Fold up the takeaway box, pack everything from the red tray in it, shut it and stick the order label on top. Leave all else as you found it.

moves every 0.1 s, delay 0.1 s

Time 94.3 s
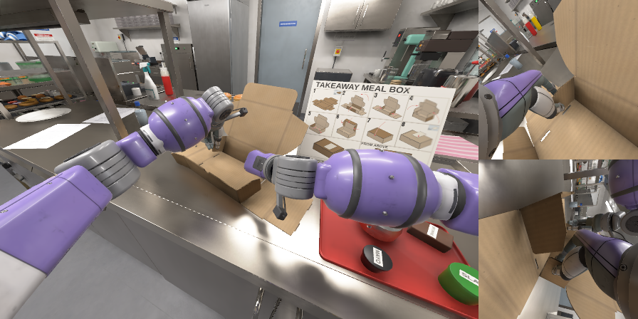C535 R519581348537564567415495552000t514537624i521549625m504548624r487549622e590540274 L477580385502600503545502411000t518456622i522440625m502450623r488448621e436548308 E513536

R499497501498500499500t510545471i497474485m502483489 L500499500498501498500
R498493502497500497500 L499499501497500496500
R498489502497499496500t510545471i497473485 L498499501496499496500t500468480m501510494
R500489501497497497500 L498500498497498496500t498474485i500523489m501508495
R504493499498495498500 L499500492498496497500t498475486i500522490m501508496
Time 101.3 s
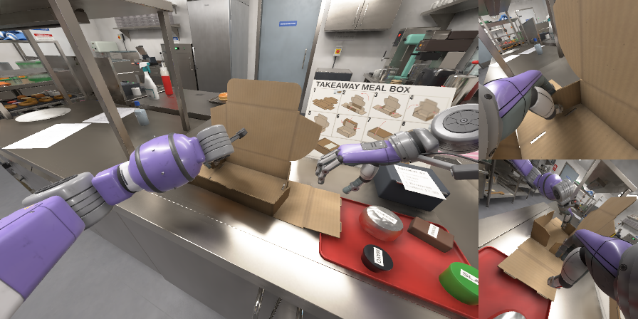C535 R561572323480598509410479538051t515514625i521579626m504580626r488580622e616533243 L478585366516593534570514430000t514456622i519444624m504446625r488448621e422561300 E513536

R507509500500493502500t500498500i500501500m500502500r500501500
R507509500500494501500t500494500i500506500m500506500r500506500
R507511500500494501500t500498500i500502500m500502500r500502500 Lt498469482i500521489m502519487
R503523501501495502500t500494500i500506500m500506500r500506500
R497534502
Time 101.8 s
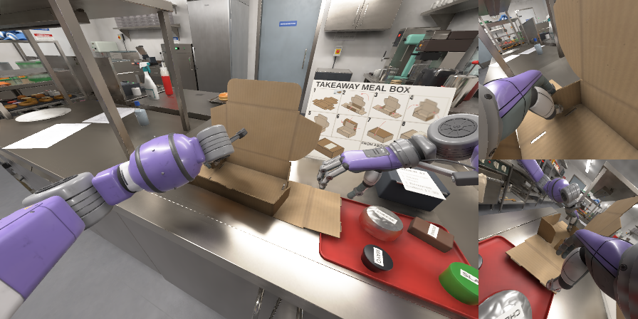C535 R564576323477597507407476529061t515509625i521585626m504585626r488585622e615535245 L478585366516593534570514430000t514456622i520444624m504446625r488448621e422561300 E513536

R490527506500499502500r500504500 Li499519490m502519487
R486509508501500503500
R487495508502500504500e496500507 Li500520490m502520487
R489488505502500506500i500501500e499496501 Lt499470483i503523489
R489480506504500505500e500496500
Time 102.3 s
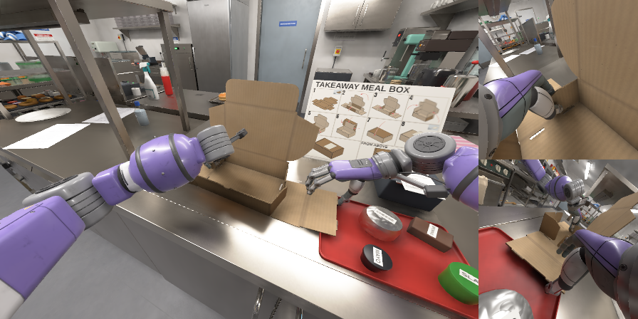C535 R559585326471595508408470525073t515501624i521589626m504589626r488590622e613541248 L478586366516593534570514430000t514456622i517443624m503447624r488448621e422561300 E513536

R487478506506500503500t500505500e500497501
R482476507507500501500e499494503 Li500522489
R480477508507500500500t499507500e498491505
R480479508506500499500
R480479509506500498500 Lt497469482i498520491
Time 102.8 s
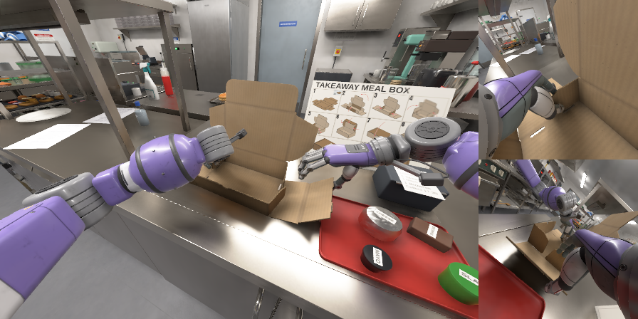C535 R551573330468593518409465522071t515503624i521589626m504589626r488590622e612538249 L478586366516593534570514430000t516457622i522443624m504448624r488448621e422561300 E513536

R478481510505500496500
R477483510504500496500t499505501 Li499521490
R476485511503500496500 Lt497469482i502523488
R474486512502501495500
R474489514502501495500t500503500e485484519
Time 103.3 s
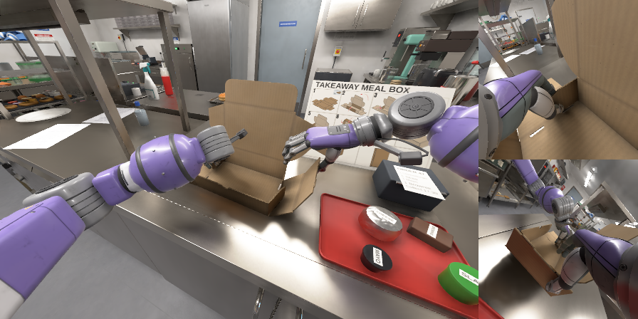C535 R540564335475594525407470520069t514506625i521589626m504589626r488590622e609533255 L478586366516593534570514430000t515457622i519444624m504448624r488448621e422561300 E513536

R475492513501500496500 Li500522489m502518487
R485496508501500498500t500502500
R494499503t500501500
Li498520490
Rt501500500
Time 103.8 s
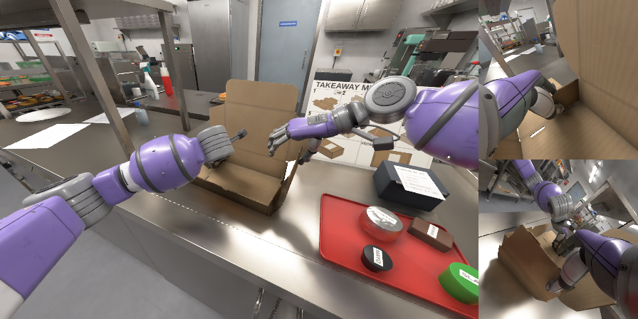C535 R532561339480594526406474520068t514506625i521589626m504589626r488590622e603527262 L478586366516593534570514430000t516457622i522444624m504448623r488448621e422561300 E513536

Li497519491
Li495517492
Rt500500499 Li494515493
Li495517492
Rt499500500 Li499521490
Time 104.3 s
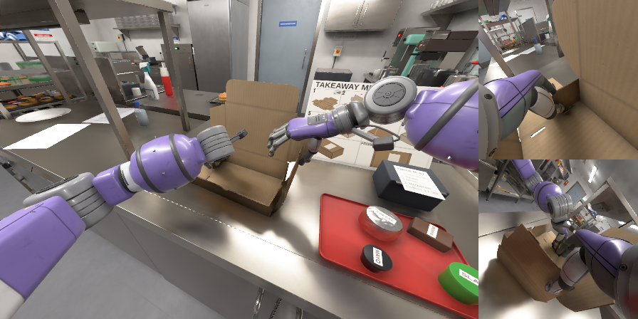C535 R532561339479594526406474520070t515505624i521589626m504589626r488590622e603527262 L479586366516593534570513430000t516457622i521443624m504448623r488448621e422561300 E513536

hold
hold
Li501522489
R499500501i500499500m500498500r500498500
R494500504501501499500t500505501m500499500r500495500
R489500507503501498500t501514500i500495500m501497499r500495500
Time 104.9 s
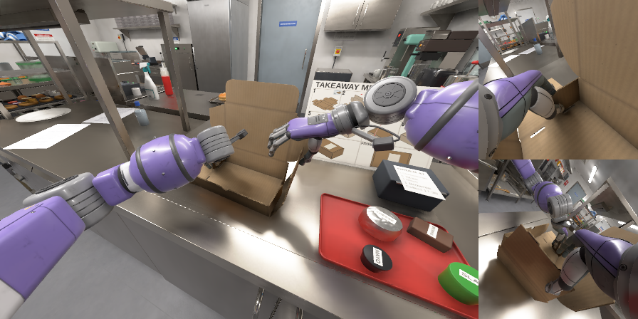C535 R532561339479594526406474520071t515503624i521589626m504589626r488590622e603528262 L479586366516593534570514430000t516457622i520444624m504448623r488448621e422561300 E513536

R485501508505501498500t501528498i500487500m501493499 Li500521490
R486502508505502498500t502531495i499484499m500492499
R487503507504501498500t502524495
R489505506504500498500t499487501i500502500m500497501r500494500
R489508506504500498500t498478503 Li501523488
